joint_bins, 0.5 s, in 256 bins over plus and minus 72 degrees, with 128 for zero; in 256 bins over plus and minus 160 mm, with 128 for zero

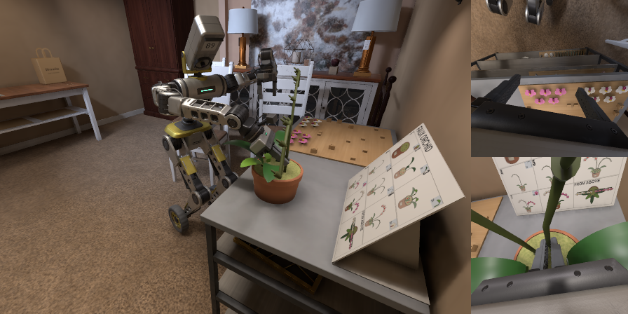R joints 96 24 -100 44 -64 40 -18, 742 -164 903, 65 42 -63, 50 -86 -7, 7. L joints 126 75 -89 130 -66 106 -121, 302 279 978, 14 0 -99, 0 100 0, 110. Torso joints 263. Base. Camera 1086 -712 1244, -64 61 -46, 69 73 0

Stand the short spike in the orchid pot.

128 128 128 128 128 128 128 45 128 128 128 128 128 128 128 255 128 128 128 128
